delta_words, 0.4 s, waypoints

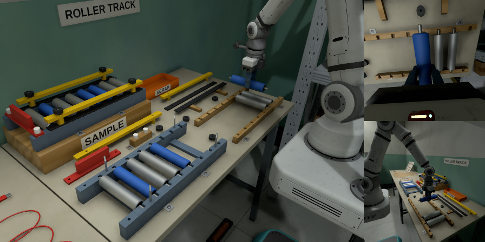R 298 485 1100, 1 100 1, 63 -1 78, 33. Base. Camera 622, 1 52 85, 100 -2 0

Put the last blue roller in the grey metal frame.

R left 95 down 1 near 115 tipaway 0 close 9 B500500500
